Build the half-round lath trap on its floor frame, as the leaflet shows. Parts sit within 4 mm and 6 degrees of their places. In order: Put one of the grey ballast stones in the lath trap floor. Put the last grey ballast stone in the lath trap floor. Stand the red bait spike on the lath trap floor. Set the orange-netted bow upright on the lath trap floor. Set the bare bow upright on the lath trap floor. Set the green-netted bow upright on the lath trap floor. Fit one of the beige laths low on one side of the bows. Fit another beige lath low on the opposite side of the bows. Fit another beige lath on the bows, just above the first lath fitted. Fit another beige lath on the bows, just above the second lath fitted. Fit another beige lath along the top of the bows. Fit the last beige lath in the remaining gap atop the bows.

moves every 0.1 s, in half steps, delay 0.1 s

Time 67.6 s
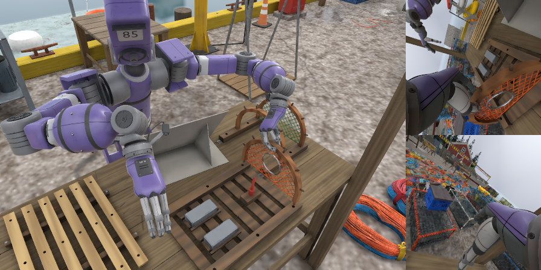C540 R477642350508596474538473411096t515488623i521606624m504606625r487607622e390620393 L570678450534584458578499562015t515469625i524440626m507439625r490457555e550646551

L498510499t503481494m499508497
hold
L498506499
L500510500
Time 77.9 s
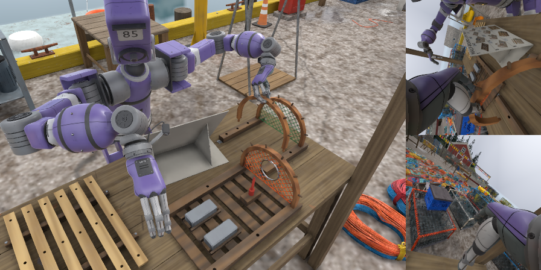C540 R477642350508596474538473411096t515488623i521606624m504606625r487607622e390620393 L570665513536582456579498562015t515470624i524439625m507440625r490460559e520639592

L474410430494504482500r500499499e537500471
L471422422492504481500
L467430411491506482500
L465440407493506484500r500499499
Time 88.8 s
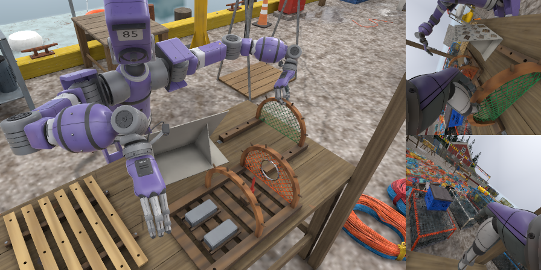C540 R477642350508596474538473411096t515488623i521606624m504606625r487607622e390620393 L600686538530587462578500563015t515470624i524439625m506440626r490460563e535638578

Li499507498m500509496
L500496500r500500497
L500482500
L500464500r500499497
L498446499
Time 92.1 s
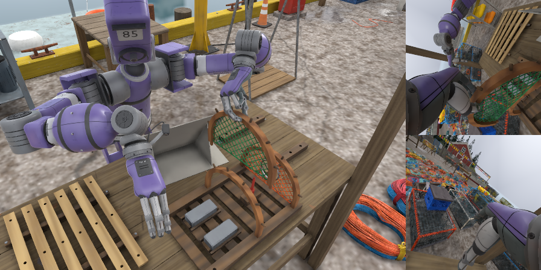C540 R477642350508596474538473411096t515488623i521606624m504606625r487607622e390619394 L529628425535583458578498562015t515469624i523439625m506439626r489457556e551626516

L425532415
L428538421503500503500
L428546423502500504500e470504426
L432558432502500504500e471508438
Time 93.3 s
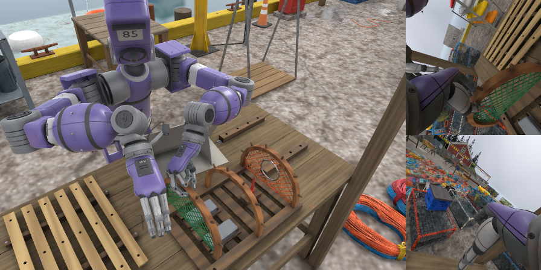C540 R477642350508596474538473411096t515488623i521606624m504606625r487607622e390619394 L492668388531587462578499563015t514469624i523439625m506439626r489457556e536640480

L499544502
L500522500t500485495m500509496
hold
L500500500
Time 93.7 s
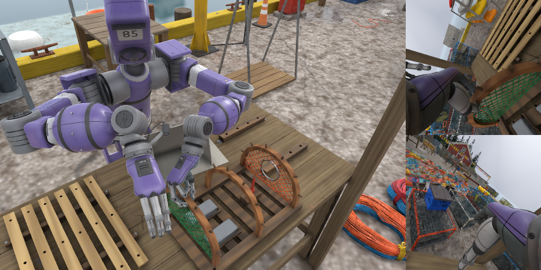C540 R477642350508596474538473411096t515488623i521606624m504606625r487607622e390619394 L492678387531587462578499562015t514469624i523439625m506439626r489457556e537644481

hold
hold
L502506501497500503500
L503512503498502506500
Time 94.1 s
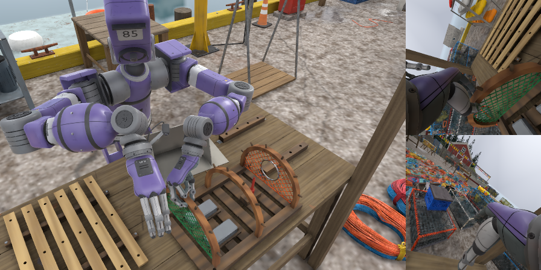C540 R477642350508596474538473411096t515488623i521606624m504606625r487607622e390619394 L492678387531587462578500562015t514469624i523439625m506439626r489457556e537644481

L503510503
L500504500499500502500
L498506499
L499510502
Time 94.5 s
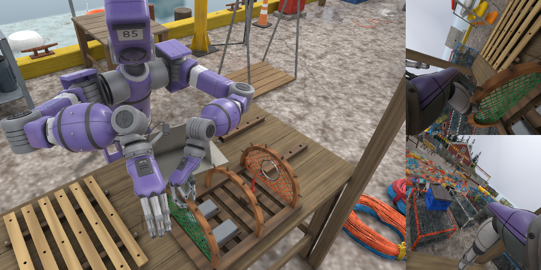C540 R477642350508596474538473411096t515488623i521606624m504606625r487607622e390619394 L492680388528588461578503562015t514469624i523439625m506439626r489457556e537646482

L500512500
L500512500
hold
hold
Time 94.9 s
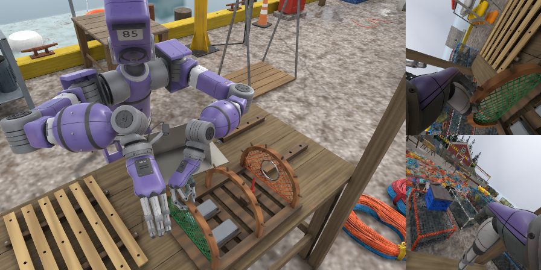C540 R477642350508596474538473411096t515488623i521606624m504606625r487607622e390619394 L492682388528588461578503562015t514469624i523439625m506439626r489457556e537648482

hold
L500506500
L500514500
L500520500
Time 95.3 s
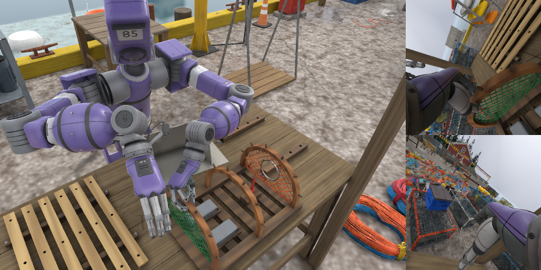C540 R477642350508596474538473411096t515488623i521606624m504606625r487607622e390619394 L492683388528588461578503562015t514469624i523439625m506439626r489457556e537648482

L500518500t500489497i500505498m499507497
Lt500496499i500502499m500502499
Lt500501500i500499500m500499500
Lt500501500i499498500m500499500
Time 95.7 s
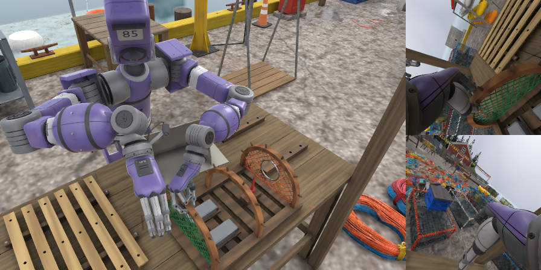C540 R477642350508596474538473411096t515488623i521606624m504606625r487607622e390619394 L492686387528588461578503562017t514471624i524438625m506438626r489457556e537650482

Lt500502500i500498500m500498500
Lt500502500i500498500m500498500
Lt500505500i500495500m500493500r500501502
Lt501506500i500493500m500492499r500501505
Lt501504500r501503506
Lr501502506
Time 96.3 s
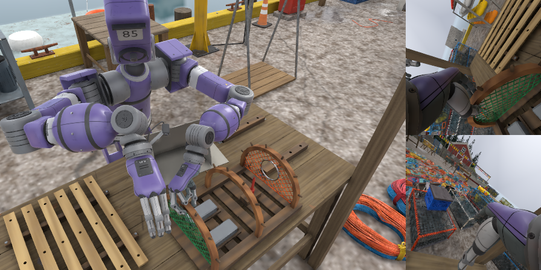C540 R477642350508596474538473411096t515488623i521606624m504606625r487607622e390619394 L492686388528588461578503562026t514475624i523434625m506433626r489458557e537650482

Lr500501505
hold
Lr500500502
hold
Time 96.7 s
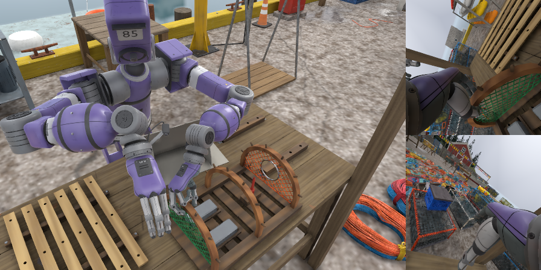C540 R477642350508596474538473411096t515488623i521606624m504606625r487607622e390619394 L492686388528588461578503562033t515477624i523430625m506429625r490460565e537650482

hold
L500488500
L500472500
L499456502
L499450502
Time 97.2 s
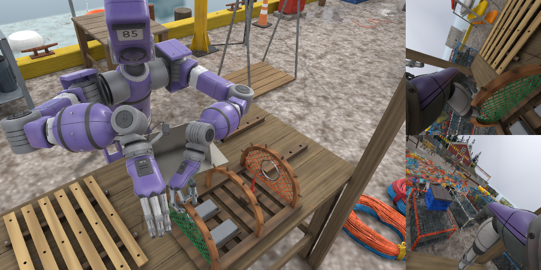C540 R477642350508596474538473411096t515488623i521606624m504606625r487607622e390619394 L492682387528587461578503562033t515478624i523430625m506429625r490460566e537649482

L500456500
L501470498
L501484498
hold
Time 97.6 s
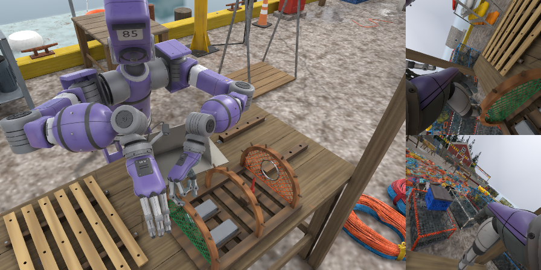C540 R477642350508596474538473411096t515488623i521606624m504606625r487607622e390619394 L492674387528588461578503562033t515478624i523430625m506429625r490460566e537645482

hold
Li500499500
Lt500503501i500494502m500498501r500500501
Lt500514502i500485502m500490502r500502513
Lt500526501i499475501m499479502r498490539
Lt500529498i498475498m498476501r497454553
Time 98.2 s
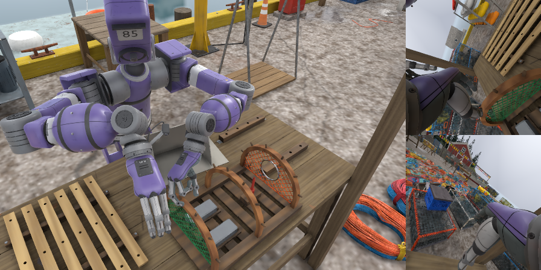C540 R477642350508596474538473411096t515488623i521606624m504606625r487607622e390619394 L492674388528588461578503562051t515486626i523418627m506422627r490462574e537644481

Lt500521496i498483497m498476498r496436540
Li498491497r499446515
Lr501476500
Lr501490498
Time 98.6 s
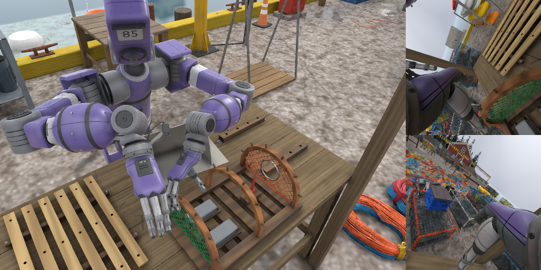C540 R477642350508596474538473411096t515488623i521606624m504606625r487607622e390619394 L492674388528588461578503562096t515512623i521398625m504395626r487399623e537644481

Lm500499500
hold
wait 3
R499502502502494501500t500505501i500495501m500495500r500495500
R493504505500486503500t500510501i500490501m500489500r500489500
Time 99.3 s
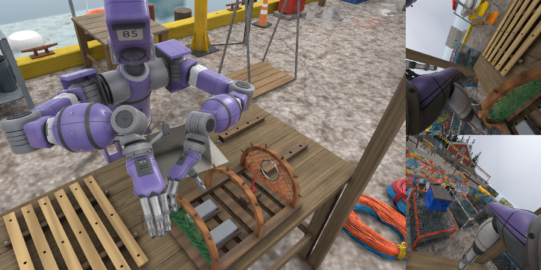C540 R477642350508596474538473411096t515488623i521606624m504606625r487607622e390619394 L492674388528588461578503562096t515512623i520397625m504394625r487393622e537644481

R480510512501476506500t500511501i500488501m500488500r500488500
R466518519501470506500t500513500i500488500m500488500r500488500
R454528525501466508500t500512500i500489500m500488500r500488500
R442534530502464510500t500512500i500489500m500488500r500488500
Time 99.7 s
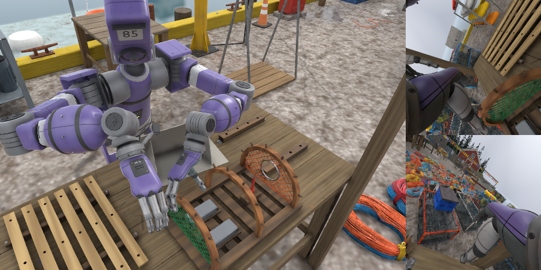C540 R474644353509597476551475418077t515501624i521592626m504593625r488593622e383621394 L492674388528588461578503562096t515512623i521397625m504394625r487393622e537644481

R432538533501464511500t500512500i500489500m500488500r500488500
R427542533501464511500t500505500i500498500m500499500r500495500
R422544532501464511500t501515498i500493499m500497499r500496500
R415546531504462511500t500501500i500497500m500497500
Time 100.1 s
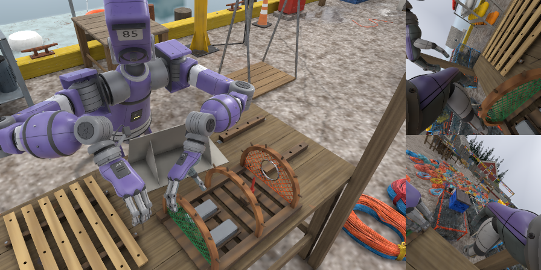C540 R460652359508597478572479434050t515514624i521580626m504580625r488579622e367628398 L492674388528588461578503562096t515512623i521397625m504394625r487393622e537644481

R412546529506464512500t500505500i500495500m500496500
R408550528506462512500t501514497i500489498m500492499
R406550524507462511500t499498500i500501500m500499500
R405548521507464511500
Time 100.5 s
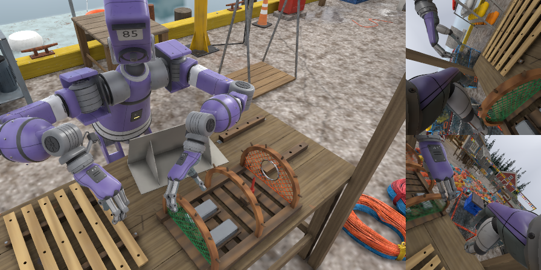C540 R442662366505598482589487456036t516523624i521573625m504576625r488578622e350635408 L492674388528588461578503562096t515512623i521397625m504394625r487393622e537644481

R404550517508464509500
R402552513508462509500i500502500
R400552509508462509500e462522547
R401552507509462508500e473522537 Le502492501
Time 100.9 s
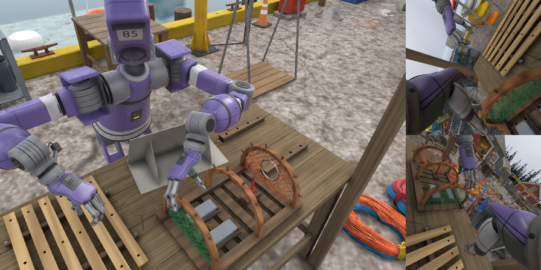C540 R422672370503599488598495480044t514518624i521577625m504577625r488578622e338640420 L492674388528588461578503562096t515512623i521396625m504394625r487393622e537644481

R401552504511462506500
R402550500509464505500 L500496500
R400558496509464508500
R405556493511464506500
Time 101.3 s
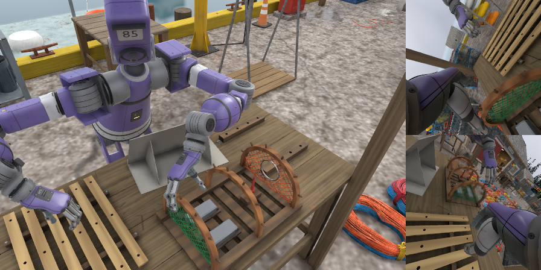C540 R401683372501600495600499506044t514517624i521577625m504577625r488578622e333644427 L492674388528588461578503562096t515512623i521396625m504394625r487393622e538643482

R405558490509462505500
R406562485509464505500
R409564482509464505500
R416568480509464505500
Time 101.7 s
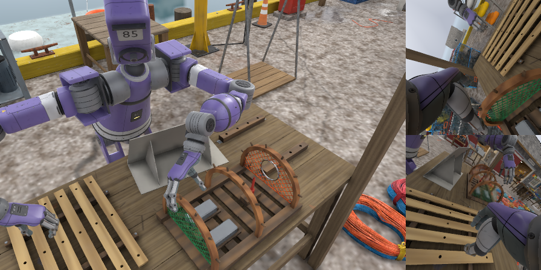C540 R382695370499600502595500531044t514517624i521577625m504577625r488578622e334643425 L492674388528588461578503562096t515512623i521396625m504394625r487393622e538643482

R424574479506466505500
R432584478506466505500
R453586482505472504500
R473584489502478504500
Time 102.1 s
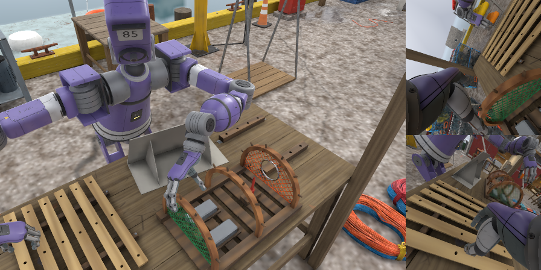C540 R365711366496600507584499554044t514517624i521577625m504577625r488578622e342643415 L492674388528588461578503562096t515512623i521396625m504394625r487393622e538643482

R487570494500486503500
R495550496
R498528499
R500510500499500502500
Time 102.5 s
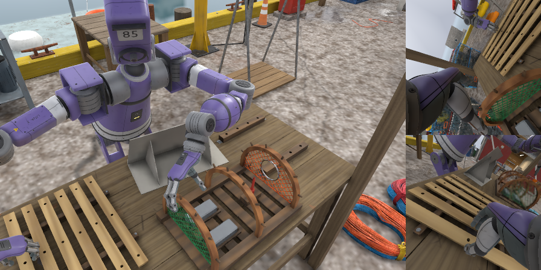C540 R361725365494599509578499562044t514517624i521577625m504577625r488578622e351647407 L492674388528588461578503562096t515512623i521396625m504394625r487393622e538643482

hold
hold
hold
hold
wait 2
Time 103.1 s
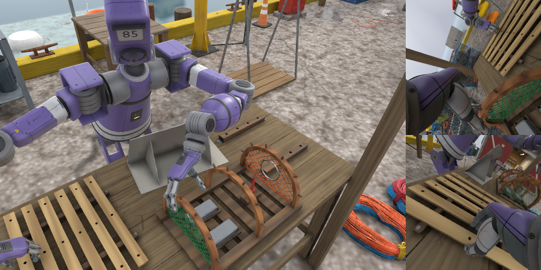C540 R361726365493599508578500562044t514517624i521577625m504577625r488578622e351647407 L492674388528588461578503562096t515512623i521396625m504394625r487393622e538643482

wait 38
R501510498
R503520500t501503500i500498500m500497500r500497500
R503528500t501505500i500495500m500495500r500495500
R500528500r500495500
R500518500t500504500i500496500m500495500r500495500
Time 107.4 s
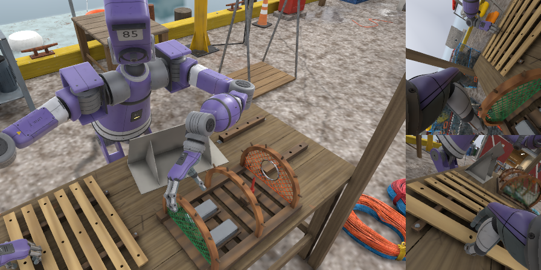C540 R362730365493599508578500562040t515519624i521575625m504574625r488575622e353649406 L492674388528588461578503562096t515512623i521396625m504394625r487393622e538643482

Rt500499500i500496500m500495500r500495500
Ri500496500r500495500
Ri500495500m500501500r500495500
Ri500495500r500494500
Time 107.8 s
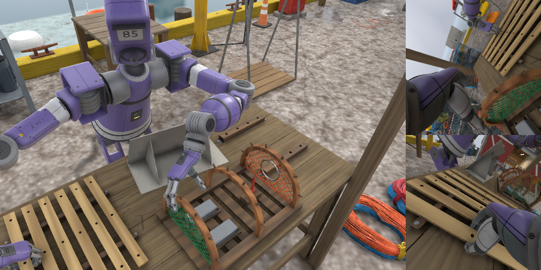C540 R362732365494599508578500562034t515520624i521570625m504570625r488570622e354650405 L492674388528588461578503562096t515512623i521396625m504394625r487393622e538643482

Ri500501500m499500500r500499500
Rt500508499i500498499m500497500r500499499
Rt501516497i500495498m500495499r500498499
Rt501519496i500491497m501495498
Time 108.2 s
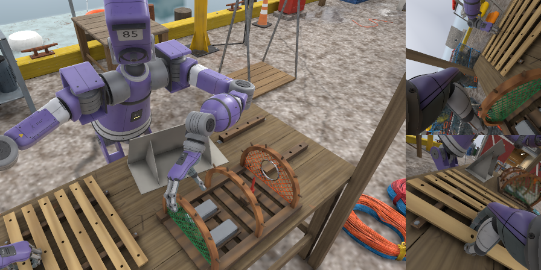C540 R362732365493599508578500562034t515519624i521568625m504569625r487567622e354650405 L492674388528588461578503562096t515512623i521396625m504394625r487393622e538643482

Rt501517497
Ri499490498m500495499r500496499
hold
Rt500517496
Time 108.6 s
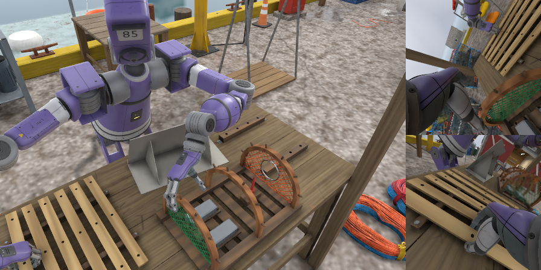C540 R362732365493599508578500562031t516521624i521567625m504568625r487567622e354650405 L492674388528588461578503562096t515512623i521396625m504394625r487393622e538643482

hold
hold
hold
hold
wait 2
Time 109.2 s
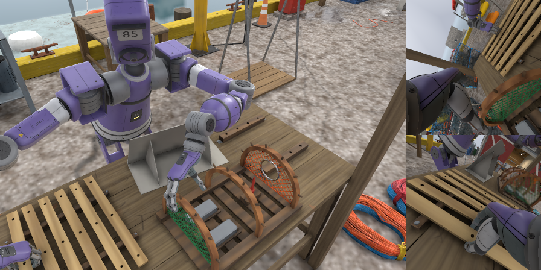C540 R362732365493599508578500562031t516521624i520567625m504567625r487566622e354650405 L492674388528588461578503562096t515512623i521396625m504394625r487393622e538643482

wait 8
R500482500 L500496500497496503500t500492502i500502501m500502500r500502500
R500464500t499517496i500490497r501497499 L499488502496490507500t500487502i500508501m500508500r500508500
R500454500500502503500 L495474503497482513500t500484502i500511501m500511500r500512500
R502452501502508504500 L493462505499476520500t500488500i501511500m500511500r500512500
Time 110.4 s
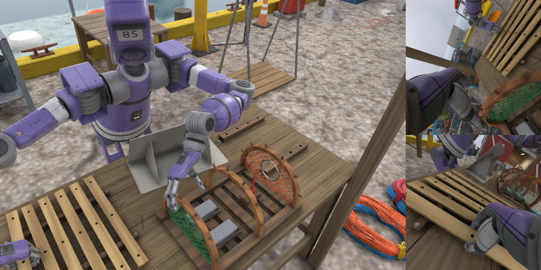C540 R362729364494599508578500562031t516521624i520567625m504567625r487566622e352648406 L492673388527588460576505565093t515506624i520399626m504397625r487396622e538643482

R510452500502518510500 L492452504501474524500t500491500i501509500m500512500r500512500
R520454501501526514500 L489450504504472524500t500491500i500509500m500512500r500512500
R534454502502530520500 L488450506505470522500t500488500i500510500m500512500r500512500
R543454504504532521500 L488450506505470522500t500490500i500509500m500512500r500512500
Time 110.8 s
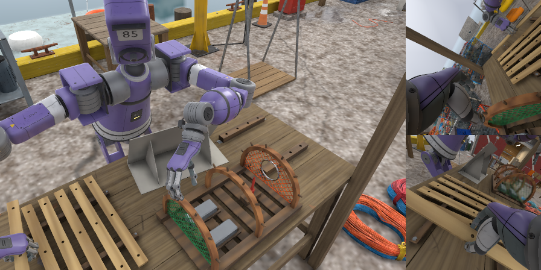C540 R364719365488599510585505553031t515521624i521567625m504567625r488566622e347644411 L490664389520592466561515577064t515491625i521413626m504412626r487413622e538641482

R555448506502532523500 L489450504506468521500t500491500i500510500m500512500r500512500
R559448504501532521500 L489454504508468519500t500491500i500512500m500512500r500511500
R568444502501534521500 L486454504508466519500t500498499i500503499m500501499r500505500
R571444501499534520500 L486456504506466518500t501492498i500506498m500503499r500503500e486460489
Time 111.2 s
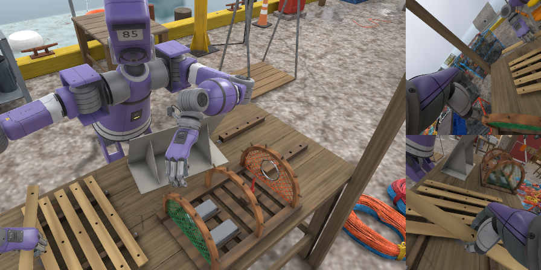C540 R372710366477596514592517536031t515521624i521567625m504567625r488566622e343642414 L488656390514595473543519588041t515481625i521424626m504426626r487426622e536636480

R577442501498534519500 L486454504504464514500t500497500i500503500m500502500e481460485
R577442501497536516500 L485454506501464511500t500496500i500505500m500503500e478460482
R577444501498538512500 L482458506496464507500t500493498i500506499m500503499e479462485
R579440498497538510500 L479458506493464502500t500501500i500499500m500501500
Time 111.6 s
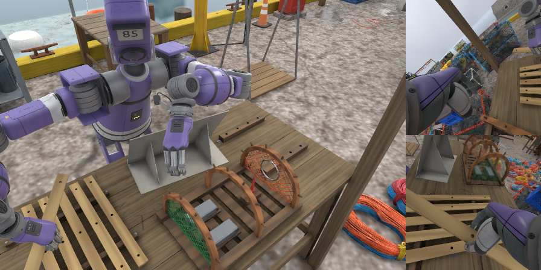C540 R388697366467592521594532510031t515521624i521567625m504567625r488566622e344641413 L484645391508597479514519597028t515474624i521432625m504430625r487431622e532628477

R583438496498538509500 L479458506487466497500i500498501
R583442496498540509500 L482470506482468493500i500497501
R584438491498540506500 L485474506476474488500
R586438493498538506500 L485478506472478487500
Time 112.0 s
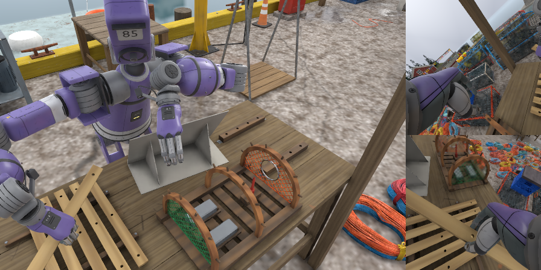C540 R405684365467590528591538483031t515521624i521567625m504567625r488566622e350638408 L480637392515595474490528595028t515474624i521432626m504431625r487431622e527621474

R590436491498538506500 L486482504470480486500
R593434491499538504500e561464467 L487488503469484485500
R590436488499536504500e566460469 L490492502469486485500
R593434488499536504500e572458471 L492494501467488486500e486494491
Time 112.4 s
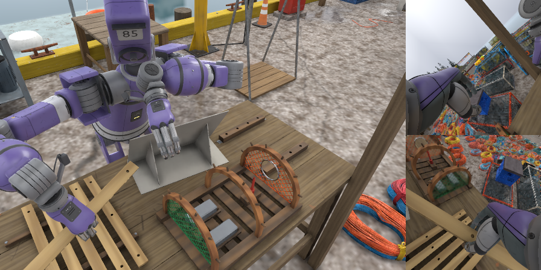C540 R421673364471589534583541462031t515521624i521567625m504567625r488566622e361633401 L478633393527587460481546587028t515475624i521432626m504431625r487431622e524617472

R591436486499534504500e577464475 L493500499467488486500
R589434485499530502500e582460479 L497496497465488487500
R592436485500530503500e589456485 L497504495463490488500
R591436484500528503500 L498504493465490489500
